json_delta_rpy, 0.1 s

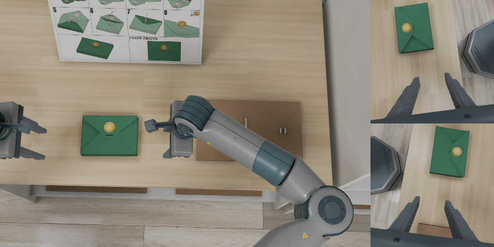R 517 -407 92, 9 23 -97, 94 -35 1, 60. L 633 -85 91, -8 -25 -97, -94 34 0, 60. Base. Camera 219 -338 1335, 26 -10 -96, -35 -94 0

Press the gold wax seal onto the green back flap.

{}
